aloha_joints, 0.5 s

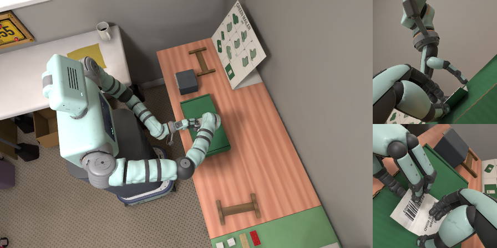R joints 72 29 -83 66 113 -57 -20, 506 -31 931, -4 -18 -98, 17 97 -18, 37, tips 12 13 105, 18 62 105, 4 64 105. L joints 19 8 -61 89 87 79 -112, 452 -14 941, 79 2 -62, -62 -2 -79, 12, tips 14 -25 105, 18 -49 105, 3 -50 104. Torso joints 367. Base. Camera 321 -528 2202, 6 39 -92, 96 -28 -5
[0.331, 0.135, -1.066, 1.548, 1.523, 1.378, -1.959, 0.15, 0.014, -0.025, 0.105, 0.018, -0.049, 0.105, 0.003, -0.050, 0.104, 1.260, 0.500, -1.445, 1.160, 1.969, -0.997, -0.343, 0.46, 0.012, 0.013, 0.105, 0.018, 0.062, 0.105, 0.004, 0.064, 0.105, 0.367, 0.000, 0.000, 0.000]

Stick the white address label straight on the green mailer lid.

[0.283, 0.145, -1.089, 1.644, 1.497, 1.419, -2.034, 0.42, 0.012, -0.014, 0.103, 0.018, -0.059, 0.105, 0.003, -0.059, 0.105, 1.252, 0.479, -1.456, 1.121, 1.964, -1.005, -0.353, 0.59, 0.012, 0.013, 0.105, 0.016, 0.076, 0.106, 0.002, 0.072, 0.107, 0.366, 0.000, 0.000, 0.000]
